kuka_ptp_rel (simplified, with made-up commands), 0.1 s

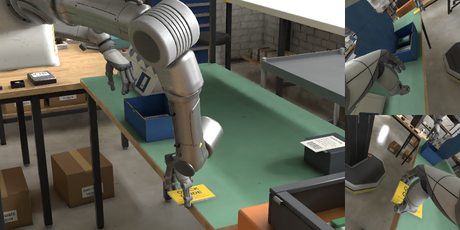R joints 53 79 -118 103 -16 21 44, 367 -351 788, 0 0 -100, -1 100 0, 69, tips 12 7 134, 26 93 136, 7 93 136, -11 43 67. L joints -5 66 -16 100 -86 53 119, 426 374 864, 0 0 -100, -49 87 0, 49, tips 13 -18 134, 25 -83 135, 7 -83 135, -11 -84 131. Torso joints 810. Base. Camera -109 -1514 1477, 35 87 -35, 93 -37 -2

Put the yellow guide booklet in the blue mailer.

R: GRIP(54.2)
R: SET_thumb({thumb_x 0.0, thumb_y 0.1, thumb_z 1.1})
R: SET_ring({ring_x 0.0, ring_y 0.0, ring_z -1.6})
L: GRIP(49.2)
